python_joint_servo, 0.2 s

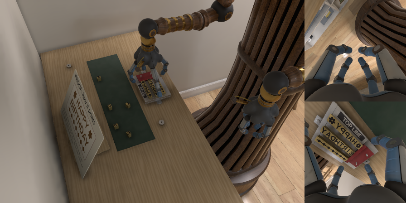R joints -23 -13 18 115 4 -103 101, 438 -230 861, 0 0 -100, -7 -100 0, 193, tips 0 -150 153, 75 0 179, 0 63 179, -75 0 179. L joints -5 -50 1 137 1 -87 94, 177 240 874, 0 0 -100, -1 -100 0, 34, tips 0 27 179, 27 0 179, 0 -27 178, -27 0 179. Torso joints 558. Base. Camera 826 638 1844, -27 -57 -78, -91 42 0
right.servo_j([-0.408, -0.226, 0.309, 2.015, 0.069, -1.797, 1.764])
right.gripper.move(0.193)
right.move_thumb(0.000, -0.150, 0.153)
right.move_index(0.075, 0.000, 0.179)
right.move_middle(0.000, 0.063, 0.179)
right.move_ring(-0.075, 0.000, 0.179)
left.servo_j([-0.087, -0.871, 0.023, 2.399, 0.019, -1.525, 1.633])
left.gripper.move(0.034)
left.move_thumb(0.000, 0.027, 0.179)
left.move_index(0.027, 0.000, 0.179)
left.move_middle(0.000, -0.027, 0.178)
left.move_ring(-0.027, 0.000, 0.179)
torso.move(0.558)
base.move(0.000, 0.000, 0.000)

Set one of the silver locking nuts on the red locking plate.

right.servo_j([-0.401, -0.213, 0.310, 2.070, 0.067, -1.864, 1.759])
right.gripper.move(0.194)
right.move_ring(-0.076, 0.000, 0.179)
left.move_middle(0.000, -0.027, 0.179)
